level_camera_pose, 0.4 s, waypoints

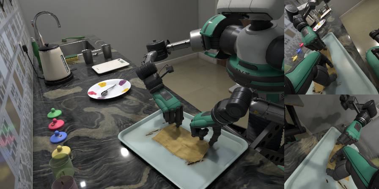R 55 502 692, 0 100 -2, 64 -2 -77, 11, tips 15 29 124, 15 65 125, 6 44 74, -10 40 65, -22 40 58. L 148 503 581, -1 100 2, 63 2 -77, 11, tips 15 -29 124, 15 -66 124, 6 -43 71, -10 -40 65, -22 -39 57. Camera 521, -6 47 88, 99 13 0
R514626423500600498564498423011t500500500i500500500m500500500r500500500l500500500 L537626395499600502563502423011t500500500i500500500m500500500r500500500l500500500

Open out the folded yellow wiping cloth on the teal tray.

R513625424500600498564499423011t500499500m500500499r500501501l501499502 L538626394499600502563502423000t501491498i501508499m500500499r500500498l501500499
